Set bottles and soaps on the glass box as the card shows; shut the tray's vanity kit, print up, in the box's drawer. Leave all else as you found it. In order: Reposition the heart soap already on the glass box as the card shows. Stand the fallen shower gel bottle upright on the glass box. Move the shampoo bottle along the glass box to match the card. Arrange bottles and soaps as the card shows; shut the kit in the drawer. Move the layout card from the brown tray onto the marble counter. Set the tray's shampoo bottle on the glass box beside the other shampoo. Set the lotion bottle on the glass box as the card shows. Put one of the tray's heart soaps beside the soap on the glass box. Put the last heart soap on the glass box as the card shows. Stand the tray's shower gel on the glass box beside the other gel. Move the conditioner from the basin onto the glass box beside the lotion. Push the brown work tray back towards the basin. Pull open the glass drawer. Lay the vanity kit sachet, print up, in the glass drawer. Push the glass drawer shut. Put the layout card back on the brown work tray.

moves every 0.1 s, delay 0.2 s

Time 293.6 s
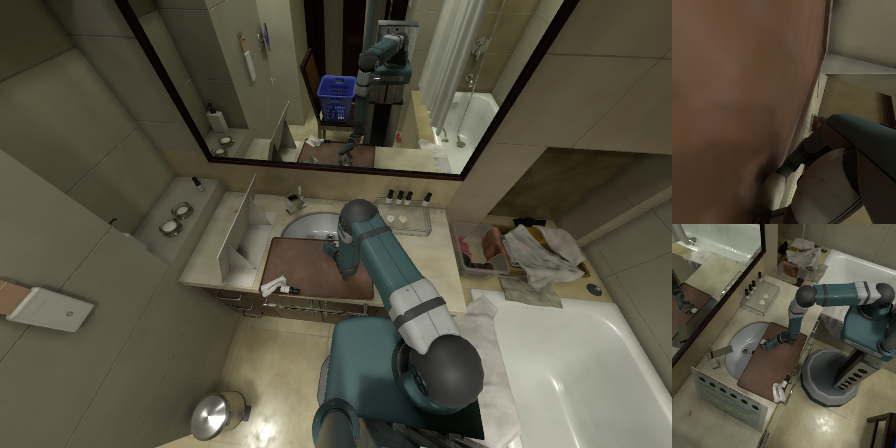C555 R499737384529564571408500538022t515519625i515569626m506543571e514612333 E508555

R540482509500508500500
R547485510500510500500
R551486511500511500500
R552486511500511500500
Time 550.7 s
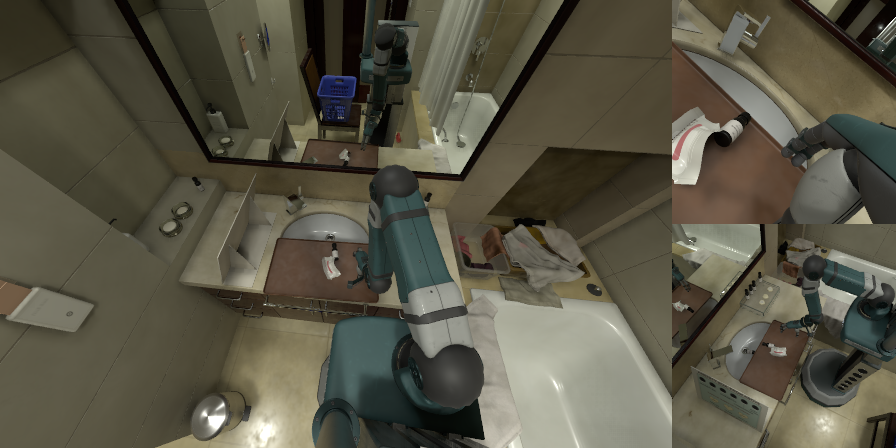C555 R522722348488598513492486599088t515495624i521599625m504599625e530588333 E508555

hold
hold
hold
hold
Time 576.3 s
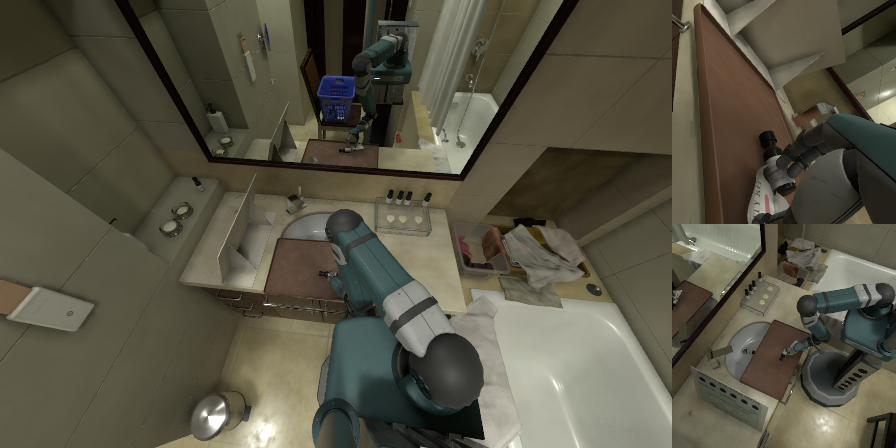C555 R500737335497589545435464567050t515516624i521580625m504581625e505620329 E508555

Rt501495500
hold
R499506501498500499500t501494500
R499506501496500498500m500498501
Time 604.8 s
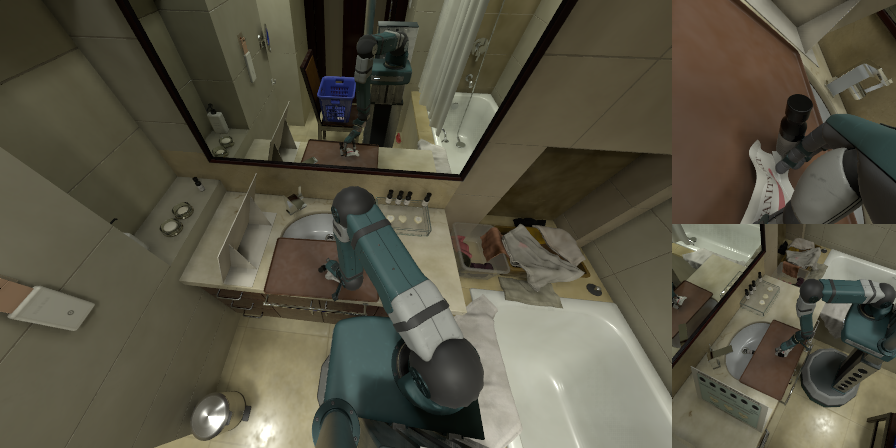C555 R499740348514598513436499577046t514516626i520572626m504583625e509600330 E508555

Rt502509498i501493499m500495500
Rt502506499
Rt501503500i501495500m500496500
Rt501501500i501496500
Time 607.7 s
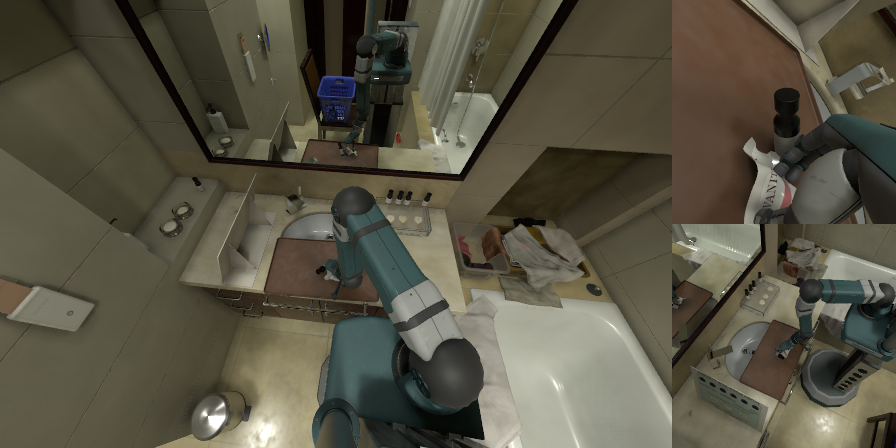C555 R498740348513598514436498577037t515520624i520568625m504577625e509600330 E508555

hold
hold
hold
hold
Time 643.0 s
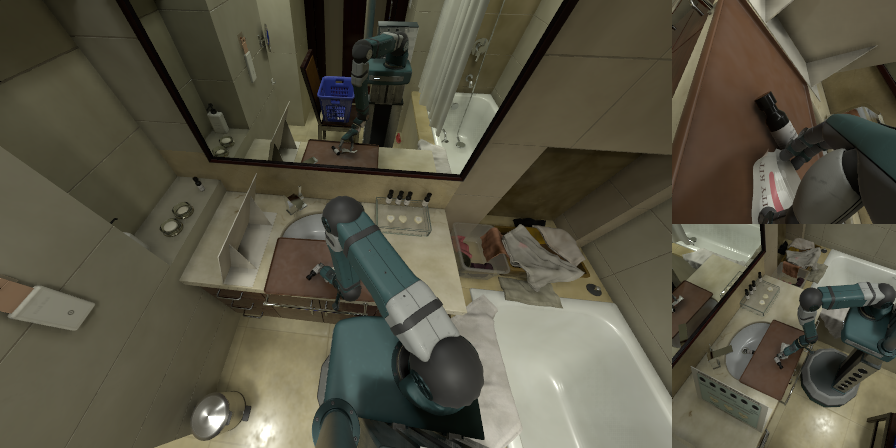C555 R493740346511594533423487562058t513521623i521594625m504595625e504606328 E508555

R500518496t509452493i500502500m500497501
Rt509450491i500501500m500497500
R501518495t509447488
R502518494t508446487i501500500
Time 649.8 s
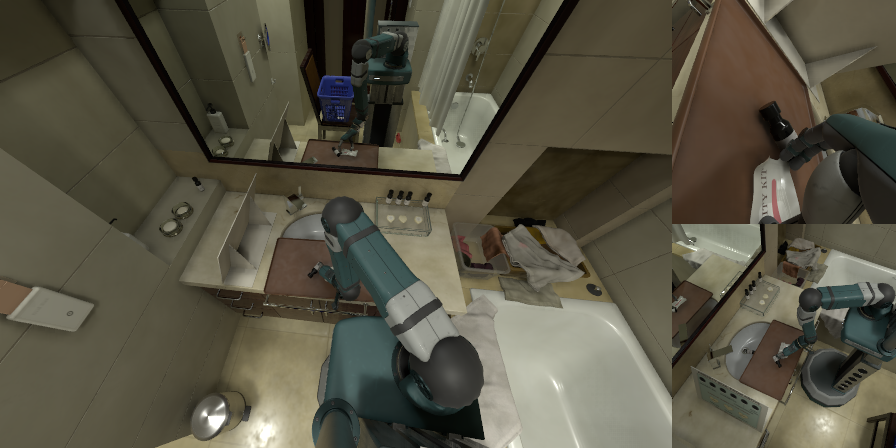C555 R492740346511594533422487562062t510515621i521593626m504592625e503606327 E508555

R501510496m500503500
hold
R501511496
Rm500504500
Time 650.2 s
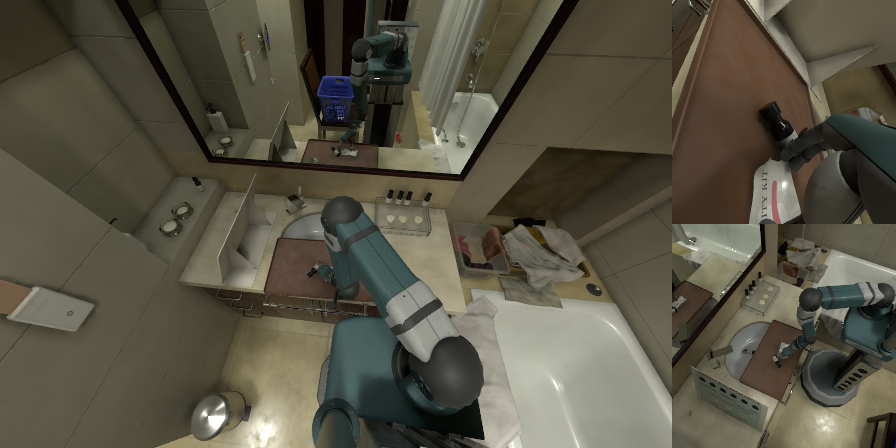C555 R492740346512594532423488562064t510513621i521593626m504592625e503606327 E508555

R502511496500500501500
hold
Rm500505500
hold
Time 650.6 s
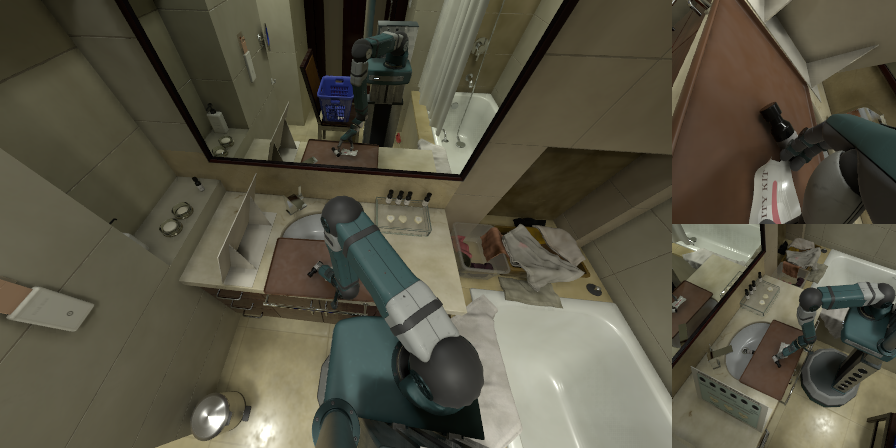C555 R492740346512594533422488562064t510513621i521593626m504592625e503606327 E508555

hold
R501511495i500500499m501505500
hold
hold
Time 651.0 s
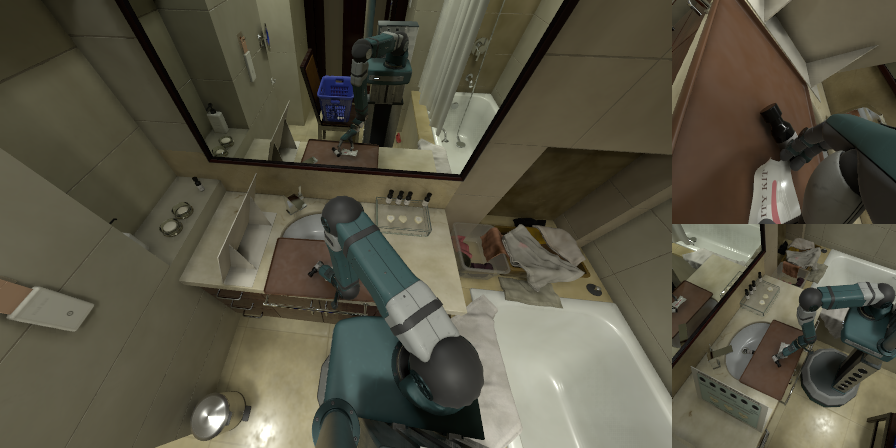C555 R492740346512594532423488562064t510513621i521593626m504592625e503606327 E508555

hold
hold
R502510495
R505508495500501501500i500499501
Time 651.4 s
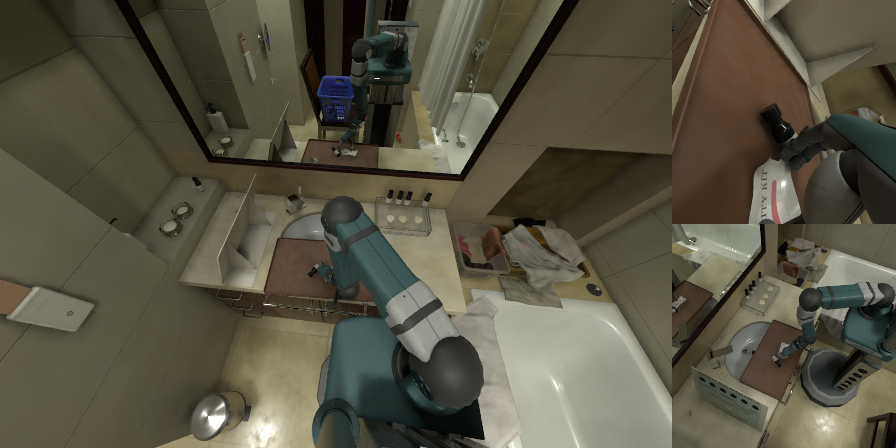C555 R492740346512594533422488562064t510513621i521593625m504593625e503606327 E508555

R508506494500502501500
R510505494500502501500
R510505494501502501500
R509505495501502501500i500501500
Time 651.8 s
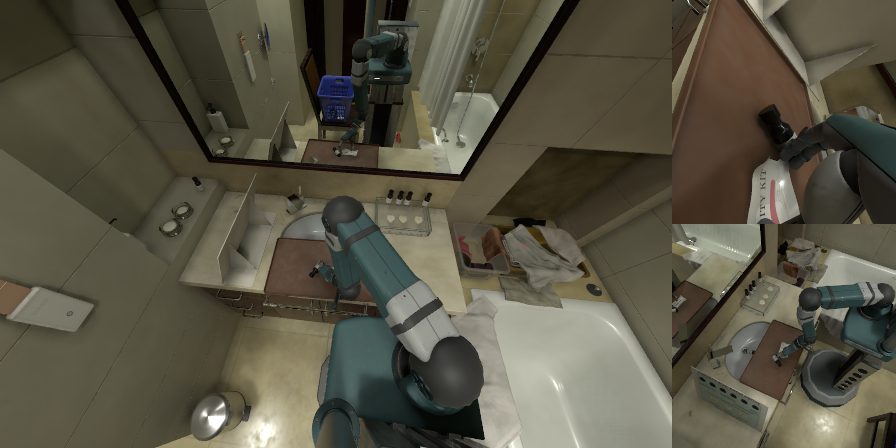C555 R494740345512594533423488563065t512512622i521592625m504593625e504606327 E508555

R509504495501502501500
R509505495501502501500t503479498
R510505496500502501500t503480498
R510505496500502500500i500502500
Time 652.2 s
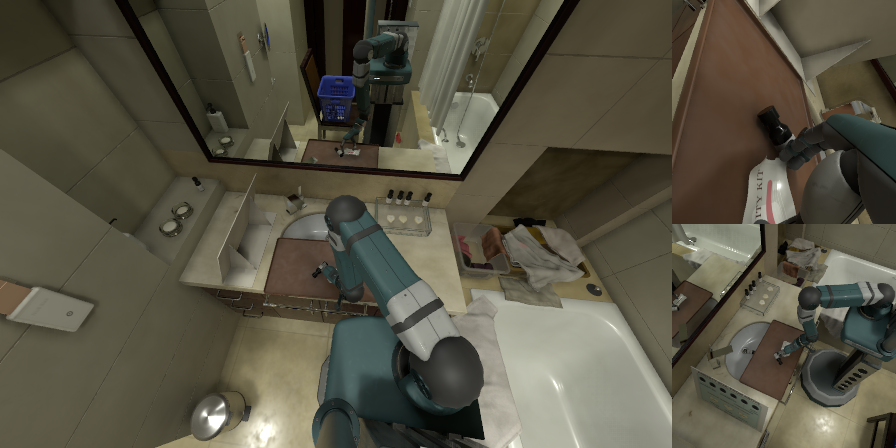C555 R497739344511593534425486565068t515509622i521591626m505593625e506607328 E508555

R510505496500502500500t499481498
R509505496500502500500i500504500
R508505496t502481497m500502500
R506504497500501500500i499505499
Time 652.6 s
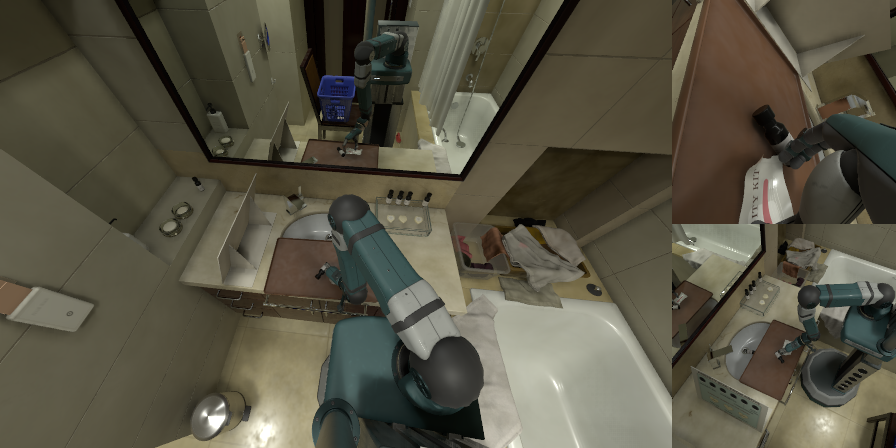C555 R500739344512593534427485567069t516508622i521590626m505594625e508607330 E508555

Rt501482498m499501501
Rt502482498i499506499m499500501
Rt501482498
Ri500507499
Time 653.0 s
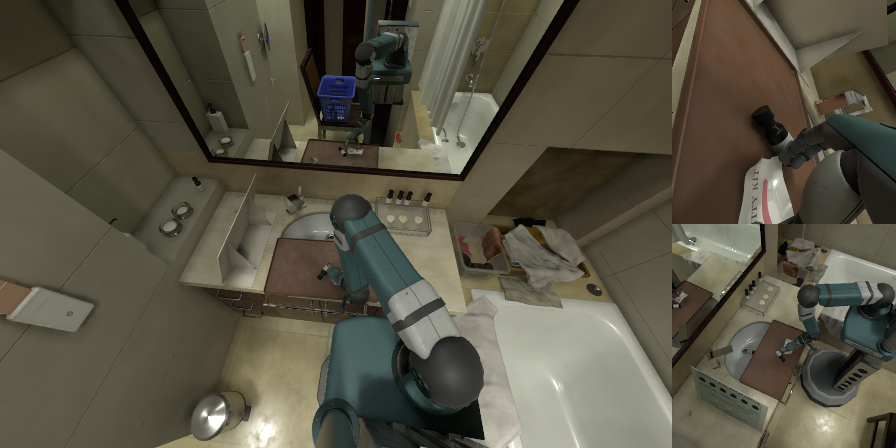C555 R502739343512593534428485567070t516507622i521590626m504594626e508607330 E508555

Rt497483497
R500499500t502483497i500508498m500500499
R501495500t502483497
R502491499t502489499i501506499
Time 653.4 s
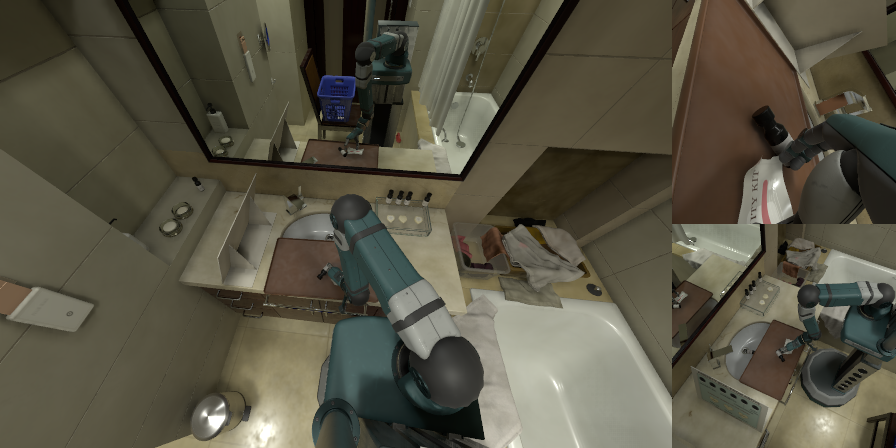C555 R502739343512593534428485567071t516506622i520590626m503594626e508607330 E508555

R501485499499501500500t498505503i501498501m501499500
R500480499498502501500t497510504i500496501
R500476500494505502500t500509503i500495501
R501474499489509504500
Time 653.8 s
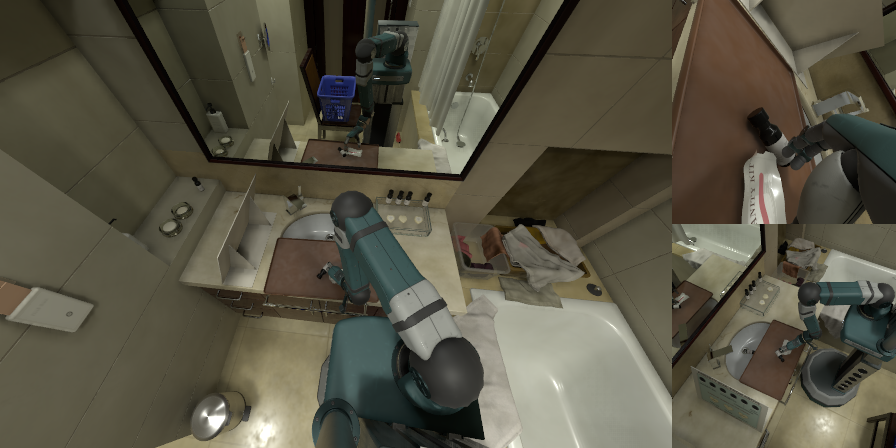C555 R502734343512594532428486568086t516493622i521596625m504593625e509600329 E508555

R501472498486512505500t500502501
R500473497486513505500
R500479498488510504500t499501500
R500485499492508502500
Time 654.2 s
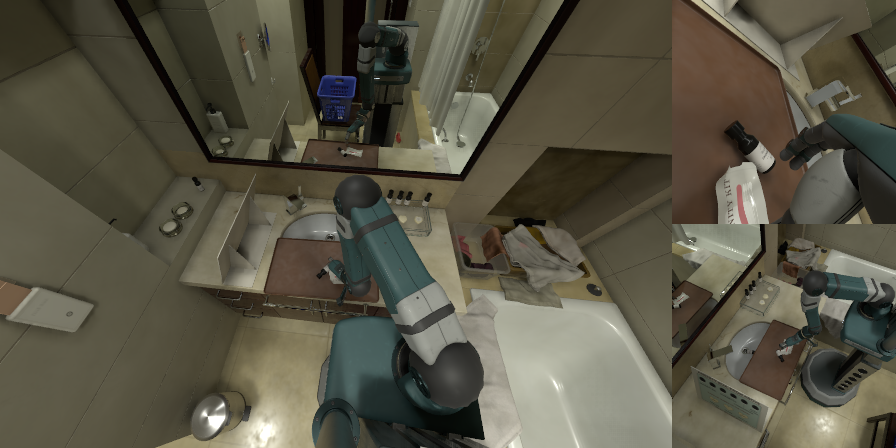C555 R502723341510598516439493579077t516500624i521593625m504593625e512583325 E508555

R500492499496504501500
hold
hold
R500501501500500500500
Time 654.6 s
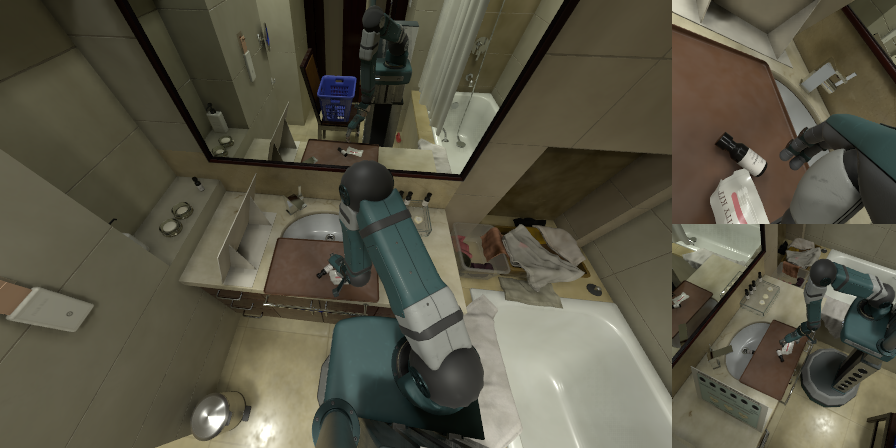C555 R502717340507600505447500585076t516501624i521593625m504593625e513576322 E508555

hold
hold
hold
hold
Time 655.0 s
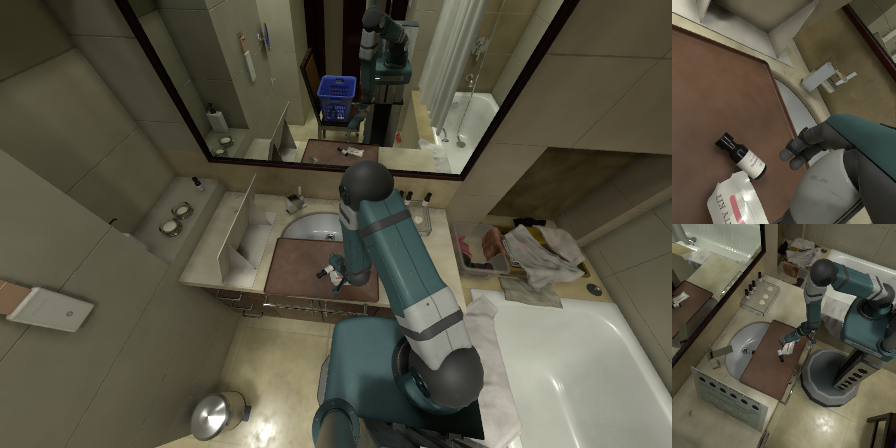C555 R502717341507600505447500585077t516501624i521593625m504593625e513577322 E508555

hold
hold
hold
hold
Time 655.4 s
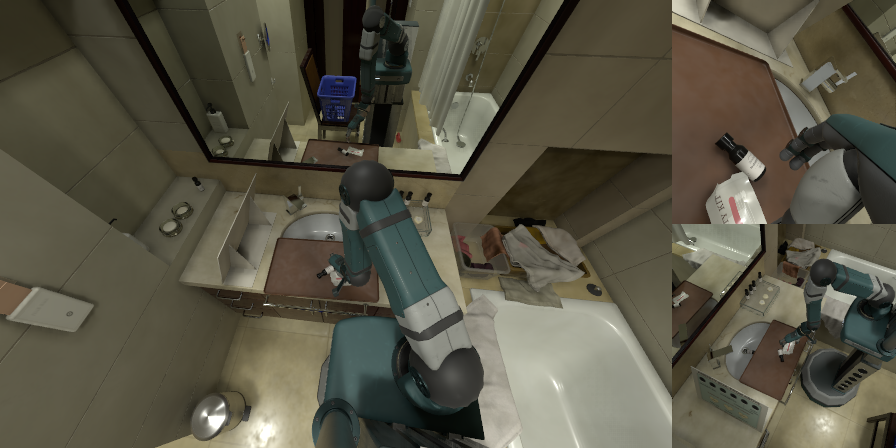C555 R502717341507600505447500585077t516501624i521593625m504593625e513577322 E508555

hold
hold
hold
hold
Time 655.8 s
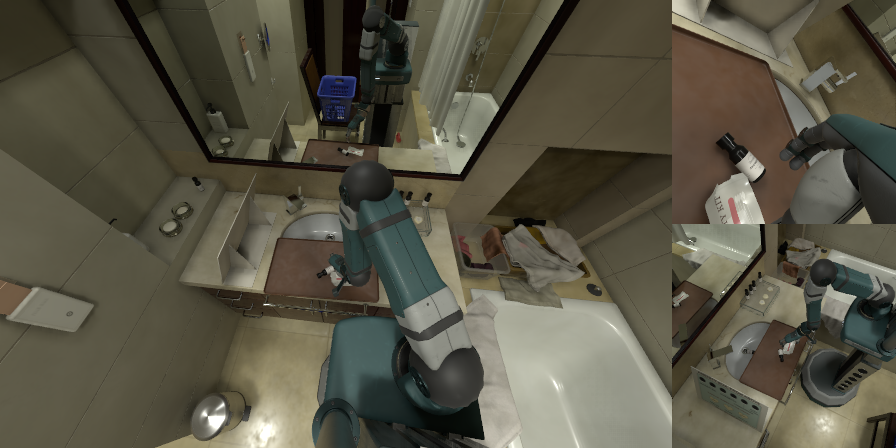C555 R502717341507600505447500585077t516501624i521593625m504593625e513577322 E508555

hold
hold
hold
hold
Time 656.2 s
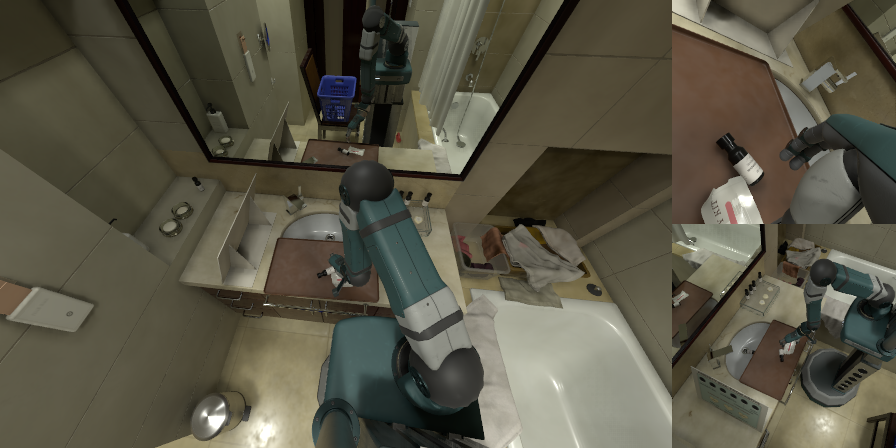C555 R502717341507600505447500585077t516501624i521593625m504593625e513577322 E508555

hold
hold
hold
hold
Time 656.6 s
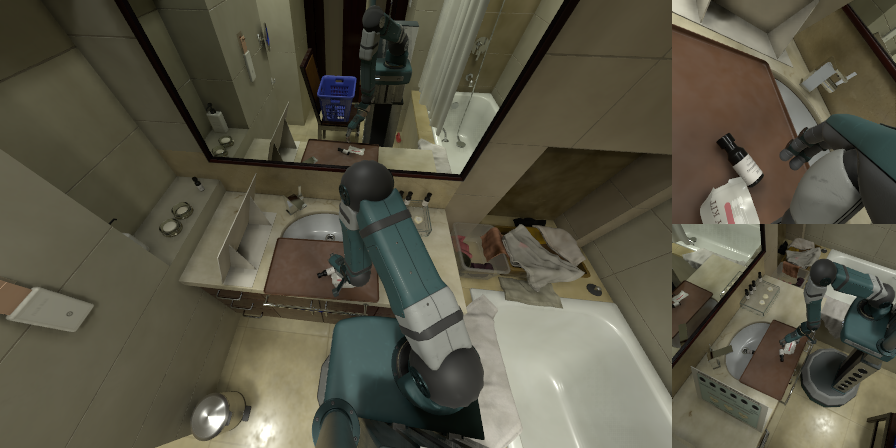C555 R502717341507600505447500585077t516501624i521593625m504593625e513577322 E508555

hold
hold
hold
hold
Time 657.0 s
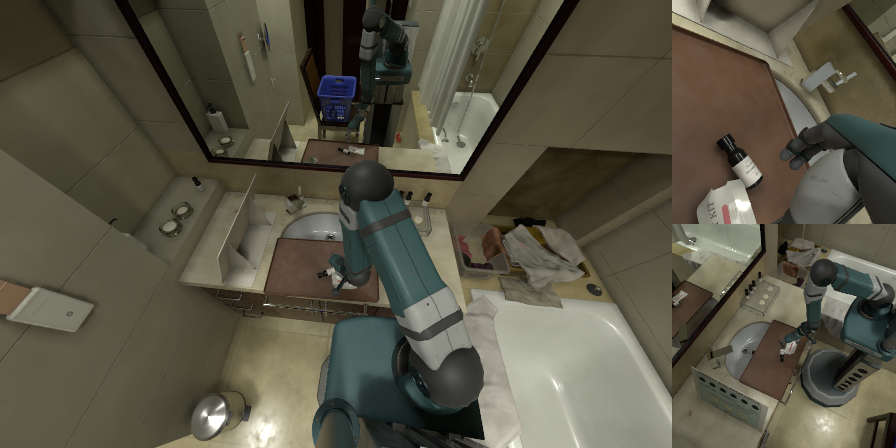C555 R502717341507600505447500585077t516501624i521593625m504593625e513577322 E508555

hold
hold
hold
hold
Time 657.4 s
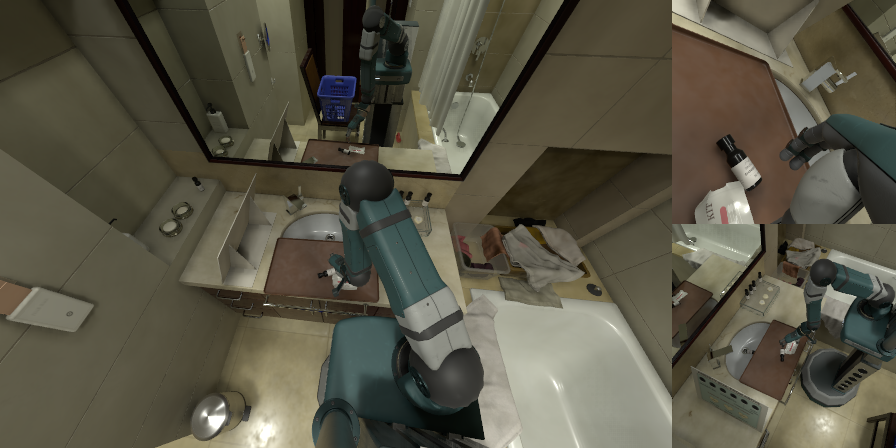C555 R502717341507600505447500585077t516501624i521593625m504593625e513577322 E508555

hold
hold
hold
hold
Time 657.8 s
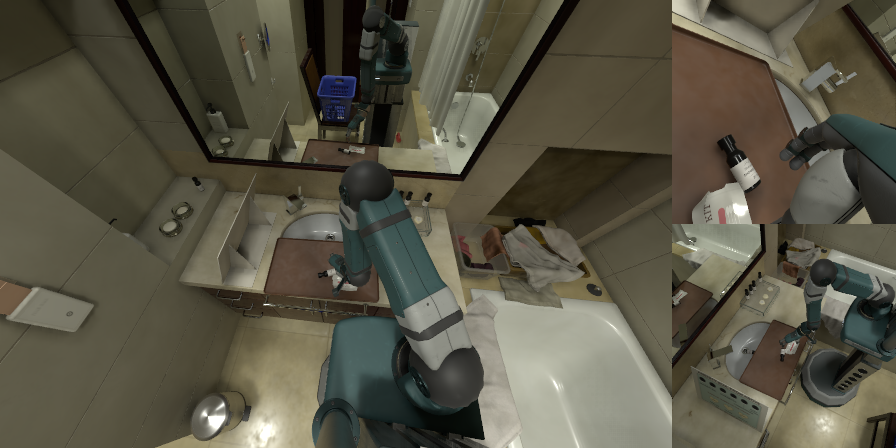C555 R502717341507600505447500585077t516501624i521593625m504593625e513577322 E508555

hold
hold
hold
hold
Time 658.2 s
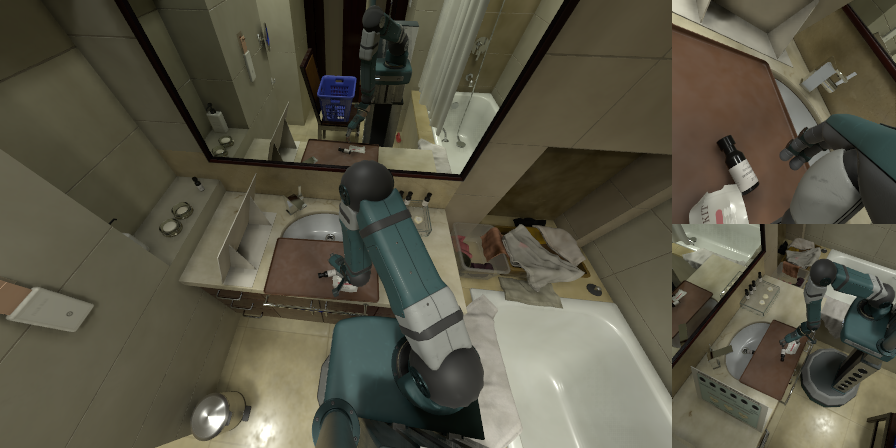C555 R502717341507600505447500585077t516501624i521593625m504593625e513577322 E508555

hold
hold
hold
hold
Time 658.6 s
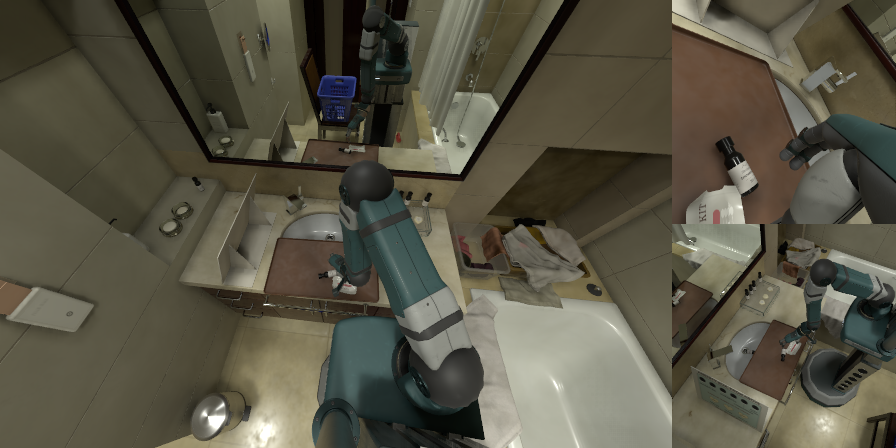C555 R502717341507600505447500585077t516501624i521593625m504593625e513577322 E508555

hold
hold
hold
hold
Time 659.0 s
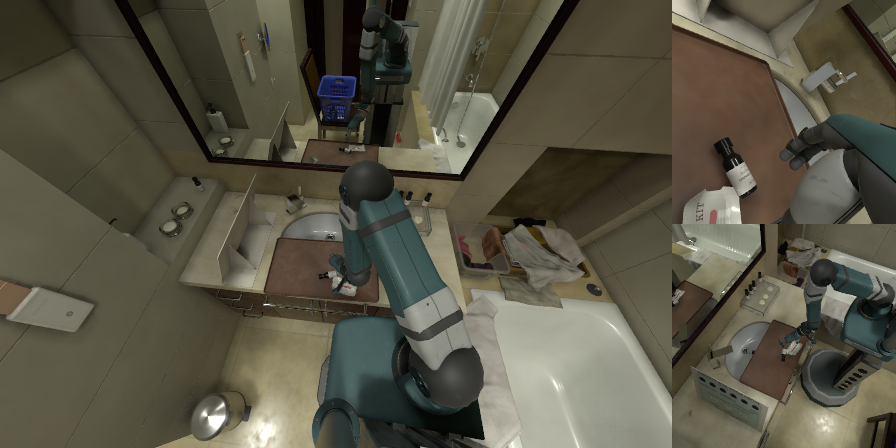C555 R502717341507600505447500585077t516501624i521593625m504593625e513577322 E508555

hold
hold
hold
hold
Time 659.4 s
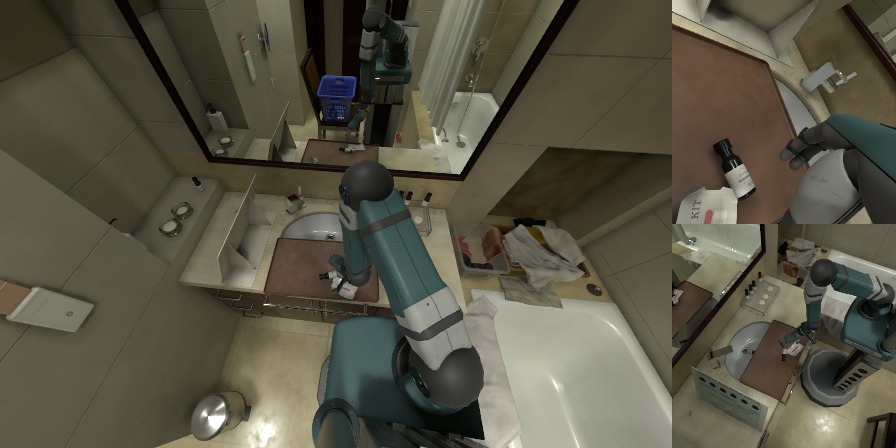C555 R502717341507600505447500585077t516501624i521593625m504593625e513577322 E508555

hold
hold
hold
hold
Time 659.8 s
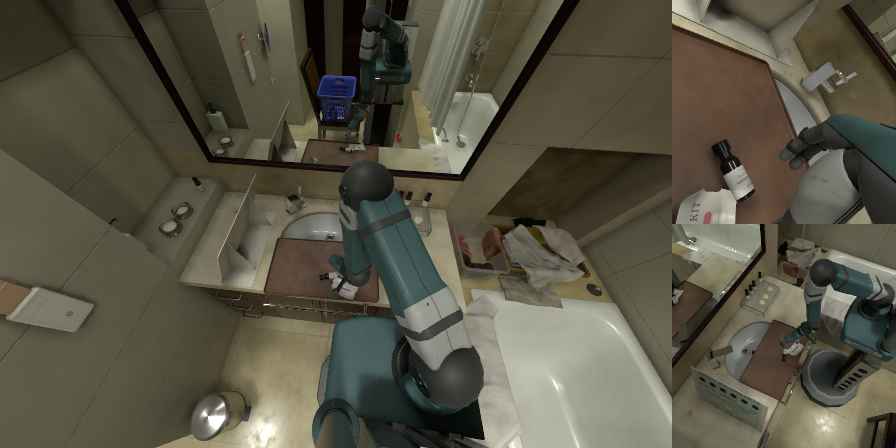C555 R502717341507600505447500585077t516501624i521593625m504593625e513577322 E508555

hold
hold
hold
hold
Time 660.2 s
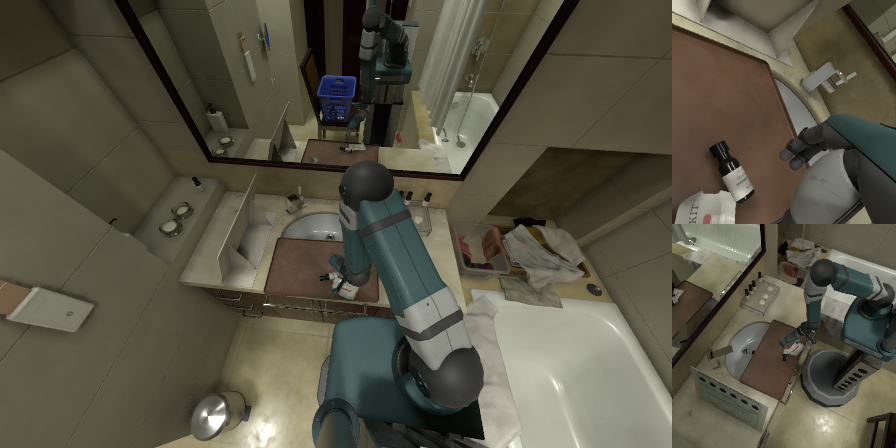C555 R502717341507600505447500585077t516501624i521593625m504593625e513577322 E508555

hold
hold
hold
hold
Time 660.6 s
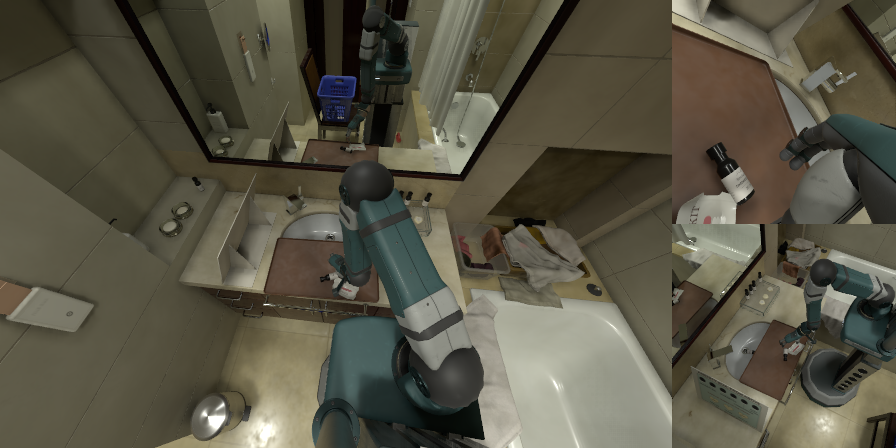C555 R502717341507600505447500585077t516501624i521593625m504593625e513577322 E508555

hold
hold
hold
hold
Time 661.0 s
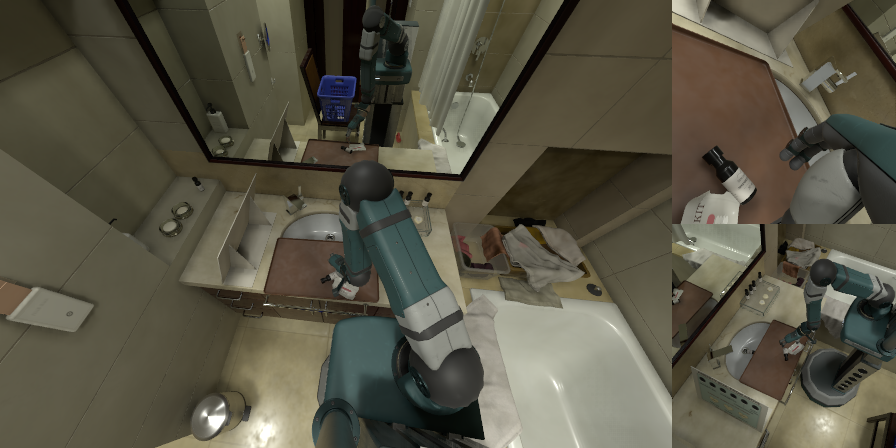C555 R502717341507600505447500585077t516501624i521593625m504593625e513577322 E508555

hold
hold
hold
hold
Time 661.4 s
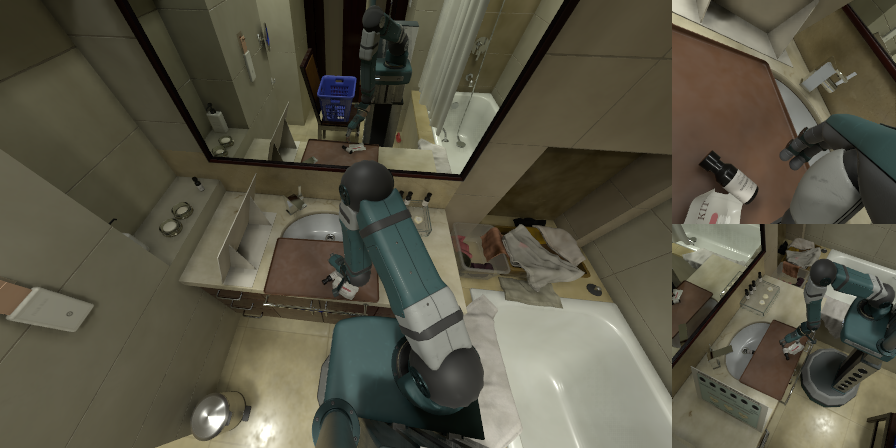C555 R502717341507600505447500585077t516501624i521593625m504593625e513577322 E508555

hold
hold
hold
hold
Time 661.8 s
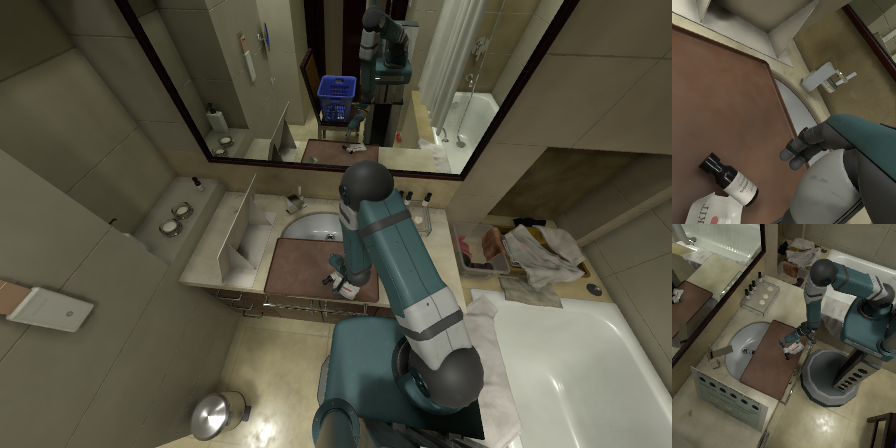C555 R502717341507600505447500585077t516501624i521593625m504593625e513577322 E508555

hold
R503506496501500500500
R506514492502500501500
R509523488503500501500
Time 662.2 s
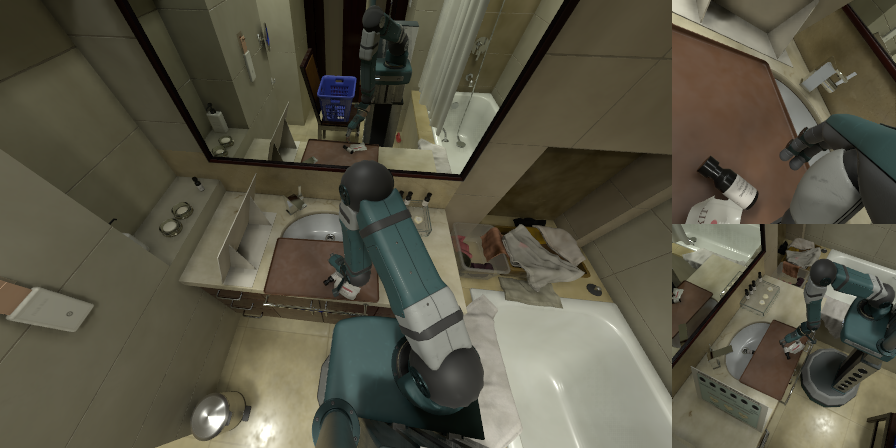C555 R502718341507600505447500585077t516501624i521593625m504593625e513578323 E508555

R511527487504500501500
R511528487504500501500
R509525488504500501500
R506521492
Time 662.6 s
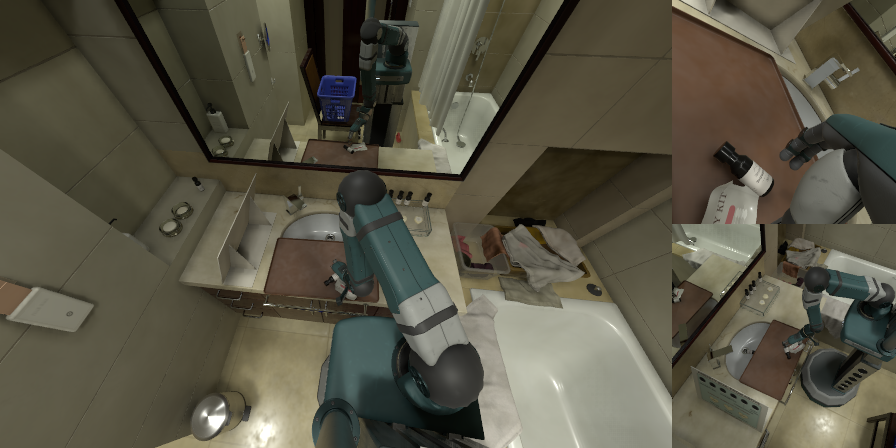C555 R506727336506599510447495585077t516501624i521593625m504593625e512592328 E508555

R503517496
R501515499
R502517499
R502515500498500499500i501493501
